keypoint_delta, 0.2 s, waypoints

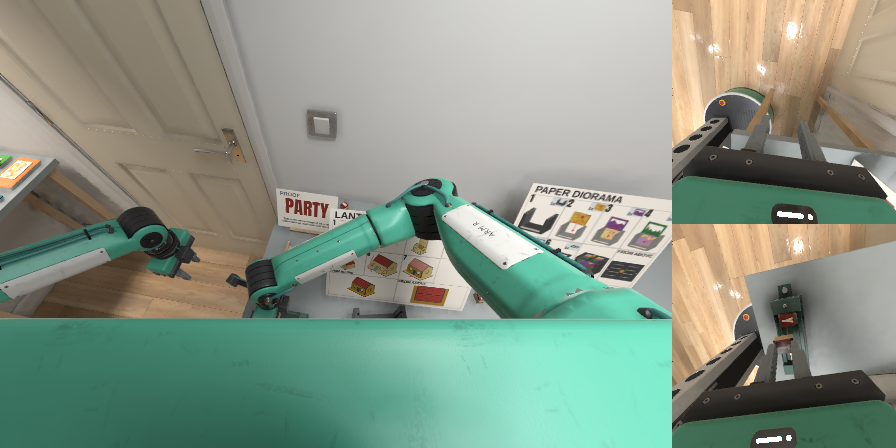R -166 729 161, -8 99 -11, 16 12 98, 21. L -401 670 274, 0 100 -1, 18 1 98, 42. Base. Head 0 58. Camera 813, 0 85 53, 100 0 0

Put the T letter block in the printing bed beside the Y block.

R502501501501501508499499492 L502500500 B500500500
